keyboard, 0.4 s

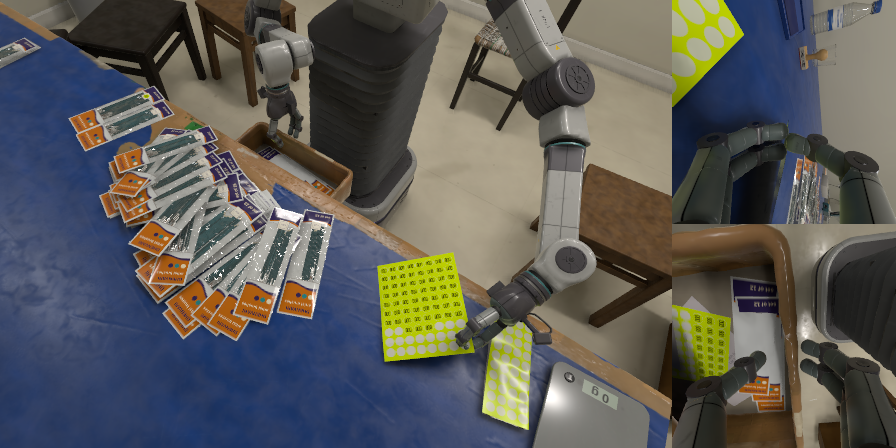R -101 770 785, 8 99 -7, 61 0 79, 37, tips 0 -28 146, 12 26 146, -12 25 146. L 252 653 170, -75 42 -50, -43 -89 -10, 0, tips 0 9 129, 12 -4 130, -12 -4 130. Camera 1474, 5 84 54, 100 -5 0

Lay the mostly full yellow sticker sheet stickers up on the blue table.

R> a2 r38 w5 e1 L> thumb 0 5 2 index 0 -4 2 middle 0 -4 2
